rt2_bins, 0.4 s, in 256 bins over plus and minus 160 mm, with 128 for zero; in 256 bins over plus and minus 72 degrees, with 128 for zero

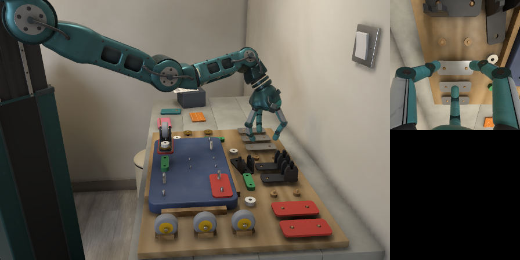R 434 501 880, 0 0 -100, -99 -14 0, 65, tips 0 -41 153, 35 20 153, -35 20 152. Base. Camera 826 -433 1323, -53 75 -40, 82 57 -1

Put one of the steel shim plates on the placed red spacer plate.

0 128 129 123 128 128 128 143 128 128 128 128 128 128 128 128 128 128 128 128
